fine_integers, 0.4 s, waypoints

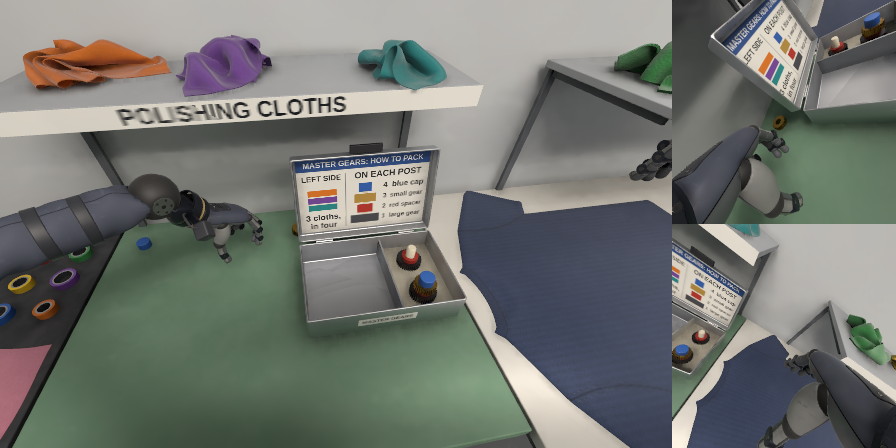R 428 -435 339, 0 0 -100, 100 0 0, 96, tips 15 -12 123, 21 106 124, 4 106 125, -13 107 122, -28 104 102. L 573 209 87, 0 0 -100, -75 66 0, 59, tips 15 -10 125, 24 -84 126, 7 -84 125, -10 -40 66, -21 -39 59. Head 0 43. Camera 133 0 569, 73 0 -68, 0 -100 0
42793,-43467,33865,-22217,-22208,-18,9600,1494,-1204,12306,2111,10565,12424,395,10633,12532,-1254,10668,12163,-2815,10435,10223,57345,20858,8670,13002,-28560,52,5869,1480,-1023,12471,2367,-8390,12572,674,-8395,12527,-1005,-4005,6591,-2150,-3886,5941,1,7498

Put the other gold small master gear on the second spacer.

42819,-43475,33834,-22218,-22202,-6,9600,1492,-1200,12307,2112,10562,12425,393,10631,12533,-1256,10666,12164,-2816,10434,10224,66611,19176,6377,9422,-29986,5,5897,1491,-993,12472,2365,-8407,12572,671,-8411,12530,-1013,-4035,6570,-2129,-3917,5947,-1,7497
